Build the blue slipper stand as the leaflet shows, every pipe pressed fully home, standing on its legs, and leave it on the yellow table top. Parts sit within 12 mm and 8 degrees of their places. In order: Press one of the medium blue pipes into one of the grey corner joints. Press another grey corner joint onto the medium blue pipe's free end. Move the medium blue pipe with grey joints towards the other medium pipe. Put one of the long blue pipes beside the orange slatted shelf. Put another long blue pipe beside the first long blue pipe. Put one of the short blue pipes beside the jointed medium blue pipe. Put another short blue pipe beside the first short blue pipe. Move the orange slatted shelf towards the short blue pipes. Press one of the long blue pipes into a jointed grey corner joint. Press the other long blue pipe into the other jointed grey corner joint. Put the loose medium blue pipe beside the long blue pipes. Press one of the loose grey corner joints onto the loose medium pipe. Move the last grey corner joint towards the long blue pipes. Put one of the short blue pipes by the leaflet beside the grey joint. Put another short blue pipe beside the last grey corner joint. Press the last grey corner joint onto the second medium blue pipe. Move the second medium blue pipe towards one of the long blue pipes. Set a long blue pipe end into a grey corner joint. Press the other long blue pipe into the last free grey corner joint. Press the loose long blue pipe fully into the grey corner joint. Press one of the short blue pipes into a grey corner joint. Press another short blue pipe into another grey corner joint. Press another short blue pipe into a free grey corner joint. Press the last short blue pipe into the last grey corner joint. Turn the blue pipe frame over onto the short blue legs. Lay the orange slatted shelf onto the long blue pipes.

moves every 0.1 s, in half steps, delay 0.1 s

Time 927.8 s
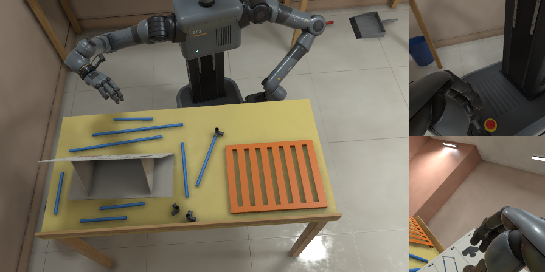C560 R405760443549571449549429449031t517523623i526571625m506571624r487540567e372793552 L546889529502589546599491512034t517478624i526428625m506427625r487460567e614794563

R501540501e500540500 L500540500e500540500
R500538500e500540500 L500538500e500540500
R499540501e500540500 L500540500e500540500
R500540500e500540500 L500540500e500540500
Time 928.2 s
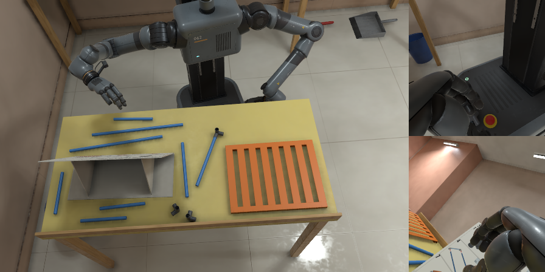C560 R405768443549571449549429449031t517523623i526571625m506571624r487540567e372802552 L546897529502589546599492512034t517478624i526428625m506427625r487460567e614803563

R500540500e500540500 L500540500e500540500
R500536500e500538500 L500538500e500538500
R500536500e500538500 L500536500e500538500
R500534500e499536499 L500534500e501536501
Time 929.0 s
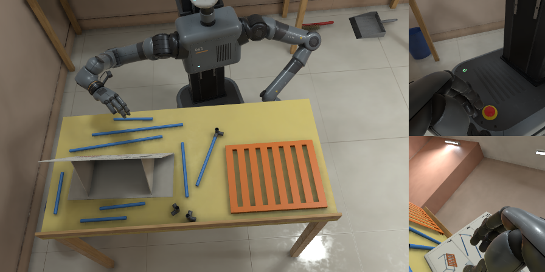C560 R405782443549571449549429449031t517523623i526571625m506571624r487540567e372816551 L546911529502589546599492512034t517478624i526428625m506427625r487460567e614816563

hold
hold
hold
Lt500502500i500497500m500502499
Lt500510502i501488502m500514491
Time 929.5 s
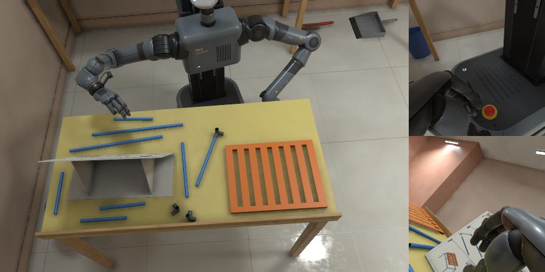C560 R405783443549571449549429449031t517523623i526571625m506571624r487540567e372816552 L546911529502589546599492512035t517479624i526428625m506428625r487460567e614816563

Lt500523501i502477501m500525475
Lt500526499i502475499m500523462
Lt500524497i502479497m500514465
Lm500505479
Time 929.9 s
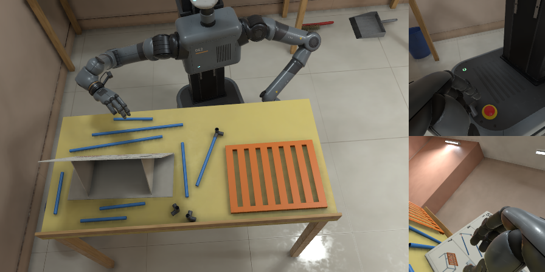C560 R405783443549571449549429449031t517523623i526571625m506571624r487540567e372816552 L546912529502589546599492512061t517505624i528400625m506455587r487460567e614816563

hold
Lm500501494
Lm500500496
hold
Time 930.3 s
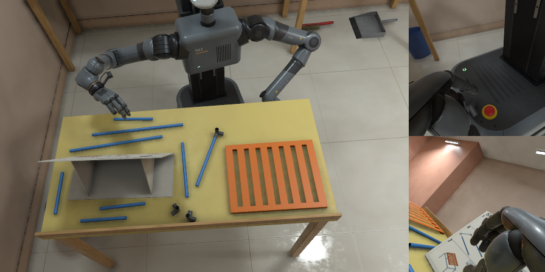C560 R405783443549571449549429449031t517523623i526571625m506571624r487540567e372816552 L546912529502589546599492512070t517512622i529395624m506457576r487460567e614816563

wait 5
L497504500t500490501i499504501
L494506500t500484501i499510501
L489512498t500484501i499511501
L481516494t500486500i499512500
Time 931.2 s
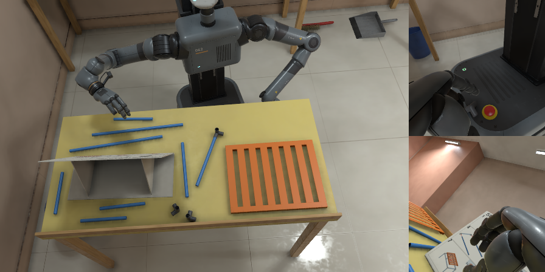C560 R405783443549571449549429449031t517523623i526571625m506571624r487540567e372816552 L545912529502589546599491512054t517500623i528403625m506456575r487460567e613818563

L477520493t500486500i499512500
L474522493t500486500i499511500
L473524494t500494500i499512500
L473524494t500497500i499512500
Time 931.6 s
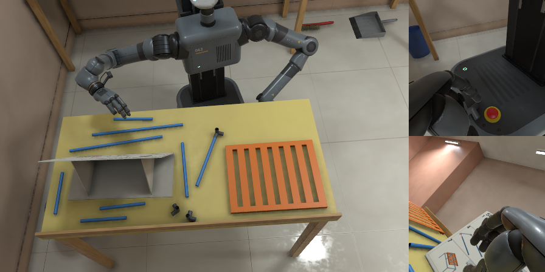C560 R405783443549571449549429449031t517523623i526571625m506571624r487540567e372816552 L540917527502589547599492512031t517484623i527417625m506456575r487460567e610824560

L474524493500500500500t500499500i500505500
L473522492t500499500i500504500
L473524494t500498500i500502500
L473524494t500500501i500503499
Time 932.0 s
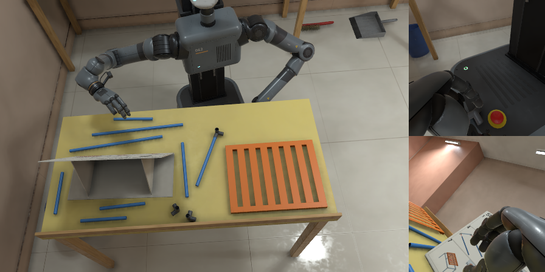C560 R405783443549571449549429449031t517523623i526571625m506571624r487540567e372816552 L534922526502588547599491512025t517482623i526425625m506456575r487460567e606830558

L473524492t500493499i499509498m500500498r500500498
L473524492t500499500i500501500m500500499r500500499
L473522494t500499500i500498501r500500501
L474522493m500500501r500500501
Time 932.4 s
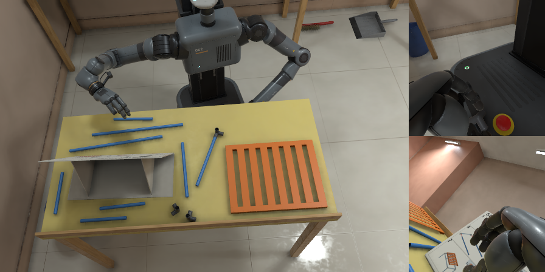C560 R405783443549571449549429449031t517523623i526571625m506571624r487540567e372816552 L528928525502588547599491512019t517479623i526430624m506456574r487460566e602835555

L477522493
L480518495
L486512498
L491508498
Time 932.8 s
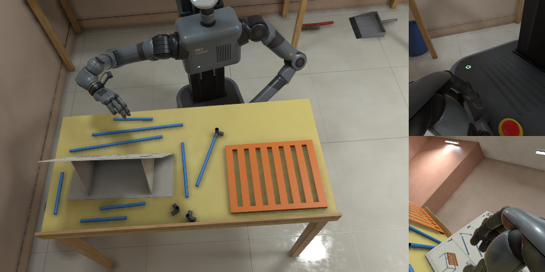C560 R405783443549571449549429449031t517523623i526571625m506571624r487540567e372816552 L524932523502588547599491512022t517480624i526427625m506456575r487460567e598839553

hold
hold
hold
L497506497500498500500t500498500i500501500
L495514493500496500500
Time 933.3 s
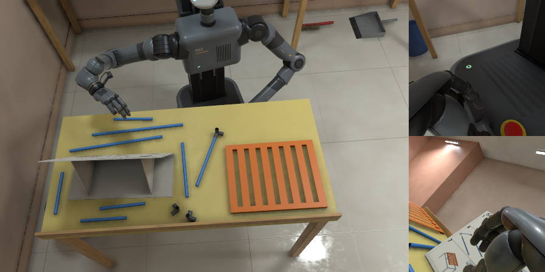C560 R405783443549571449549429449031t517523623i526571625m506571624r487540567e372816552 L523933523502588547599491512022t517480624i526427625m506456575r487460567e598840553

L495522490500494500500t500499500
L495526488500494500500t500499500i500501500
L497526492500494500500t500495499i499505499m500500499r500500499
L497522495t500499500i500501500m500499500r500500499
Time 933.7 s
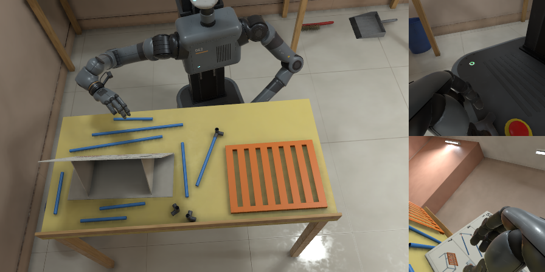C560 R405783443549571449549429449031t517523623i526571625m506571624r487540567e372816552 L522937521500588547598491516019t517478624i526429625m506456575r487460567e595843552

L500518497i500501500m500499500r500500501
L499518499t500501500m500500501r500500501
L500518500
L500516500m500501500
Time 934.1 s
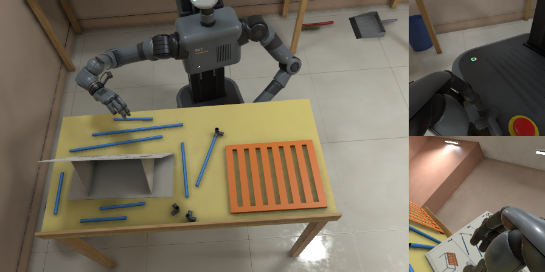C560 R405783443549571449549429449031t517523623i526571625m506571624r487540567e372816552 L521942520500588547598491517017t517477624i526431625m506456575r487460567e592844551

L500514500
L500510500
hold
hold
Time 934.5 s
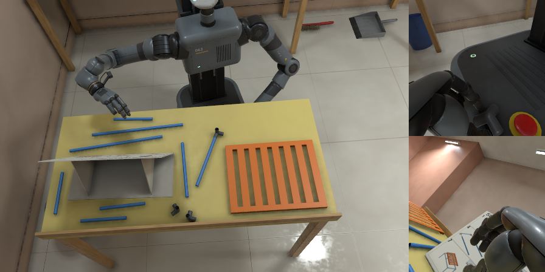C560 R405783443549571449549429449031t517523623i526571625m506571624r487540567e372816552 L521944520500588547598491517017t517477623i526431625m506457575r487460567e591845551

hold
Lt500496500i500505500
hold
Lt500496500i500505500
Lt500496500i500505500
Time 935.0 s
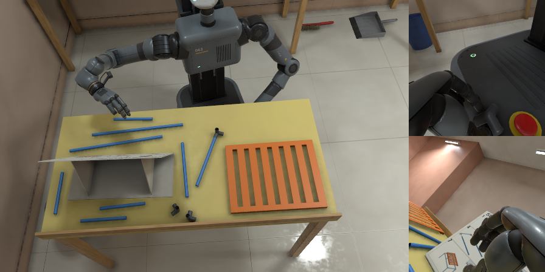C560 R405783443549571449549429449031t517523623i526571625m506571624r487540567e372816552 L522944520500588547598491517011t517473623i525435625m506457575r487460567e591845551

Li500505500
Lt500497500i500505500
Lt500496500i500506500
Lt500496500i500506500
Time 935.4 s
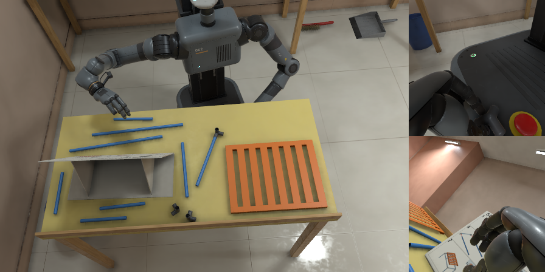C560 R405783443549571449549429449031t517523623i526571625m506571624r487540567e372816552 L522944520500588547598491517005t517470623i525441625m506457575r487460567e591845551

Lt500499500i500502499
Lt501494498i500507497m500500499r500500499
Lt501488496i499512494m500500497r500500497
Lt502485495i499515494
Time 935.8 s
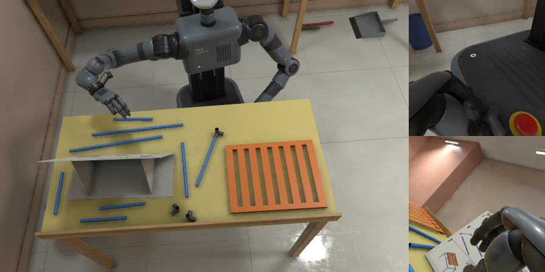C560 R405783443549571449549429449031t517523623i526571625m506571624r487540567e372816552 L522944520500588547598491517002t516469623i524443624m506456574r487460566e591845551

Lm500500497r500500497
Lt503485496m500500497r500500497
Lt503486496m500500497r500500497
Lm500500497r500500497
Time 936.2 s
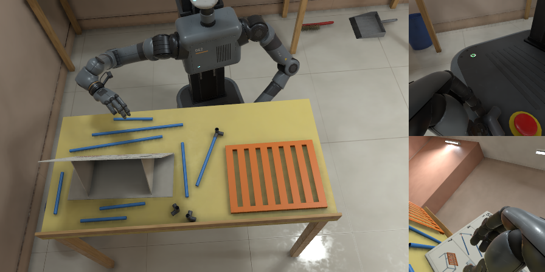C560 R405783443549571449549429449031t517523623i526571625m506571624r487540567e372816552 L522944520500588547598491517001t515468623i524444624m506456570r487460562e591845551

hold
Lt504486496m500500497r500500497
L500496500
L500490500m500500497r500499498
L500484500
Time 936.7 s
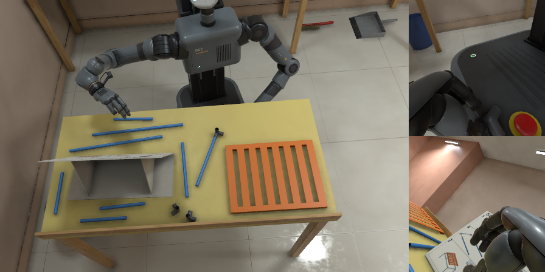C560 R405783443549571449549429449031t517523623i526571625m506571624r487540567e372816552 L522944520500588547598491517001t515468623i524443624m506456566r487460558e592845551

L500484500
L500488500i499514494m500499498r500499499
L500494500
hold
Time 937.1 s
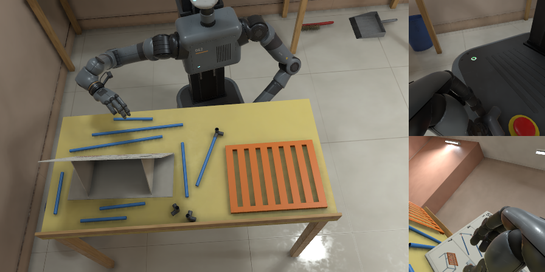C560 R405783443549571449549429449031t517523623i526571625m506571624r487540567e372816552 L522941520500588547598491517002t515468623i524443624m506456564r487458557e593844552

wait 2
R501498501 L500498500
R501492501 L500492500
R500484500e500484500 L500484500e503482497
R500474500e500474500 L500476500e501472496
